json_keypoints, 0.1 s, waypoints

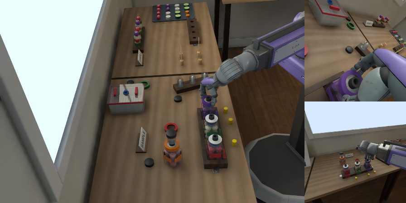R 587 39 121, 3 3 -100, 16 -99 -2, 49, tips 15 13 123, 24 77 123, 6 78 123, -8 29 64, -17 31 57. Base. Camera 1130 1054 1071, -21 -74 -64, -93 34 -9
{"arm": {"points": [584.4, 35.6, 240.6, 581.8, 73.1, 121.5, 593.0, 4.8, 119.9], "thumb": [14.7, 13.3, 122.5], "index": [24.4, 76.6, 123.1], "middle": [6.0, 78.4, 122.5], "ring": [-7.9, 28.6, 64.4], "little": [-17.0, 31.2, 56.9]}, "base": [0.0, 0.0, 0.000]}

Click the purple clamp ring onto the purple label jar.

{"arm": {"points": [583.5, 34.9, 226.2, 581.9, 65.8, 107.1, 590.8, 11.4, 105.6], "thumb": [20.1, 61.5, 102.2], "index": [20.6, 47.4, 116.1], "middle": [5.4, 53.6, 114.1], "ring": [-8.6, 29.0, 63.3], "little": [-16.2, 31.2, 57.3]}, "base": [-0.3, -0.6, 0.000]}
